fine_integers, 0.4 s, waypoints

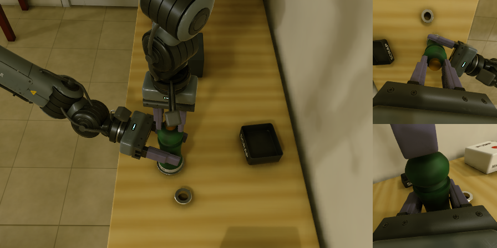R 439 145 935, 69 70 -17, 71 -70 0, 54. L 426 134 1026, -1 0 -100, -59 -80 0, 34. Base. Camera 786 -60 1589, -49 32 -81, 50 86 4
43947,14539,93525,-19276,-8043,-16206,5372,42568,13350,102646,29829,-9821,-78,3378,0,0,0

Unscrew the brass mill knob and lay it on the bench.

43898,14505,93433,-19267,-8056,-16219,4397,42551,13352,102631,22788,-21648,-73,3378,-4,7,-1
